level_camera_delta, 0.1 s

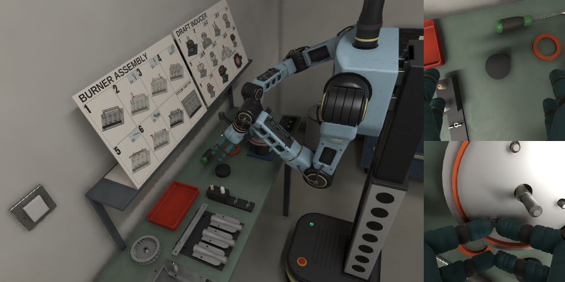R 71 790 1008, -7 100 -2, 29 0 -96, 2, tips 19 -9 110, 19 9 109, -19 7 109, -19 -7 110. L -29 691 835, -38 87 33, 65 0 76, 112, tips 19 66 131, 19 -66 131, -19 -66 131, -19 66 132. Base. Camera 876, -8 62 78, 99 13 0

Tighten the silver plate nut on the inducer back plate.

R501501513500575500498t500507495i500490493m500493493r500508493 L500500500500500500500t500500500i500500500m500500500r500500500
